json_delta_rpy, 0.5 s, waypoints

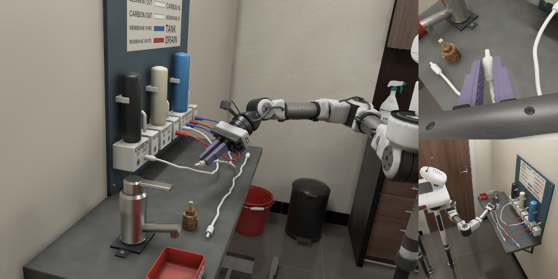R 730 -22 124, 55 64 -54, 76 -65 0, 13. Camera 569 839 466, 17 -93 -31, -98 -20 7

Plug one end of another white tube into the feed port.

{"arm": {"position": {"x": 58.5, "y": -47.9, "z": 14.7}, "rotation": {"roll": 0.5, "pitch": 0.0, "yaw": -33.5}, "grip": 0.00}}
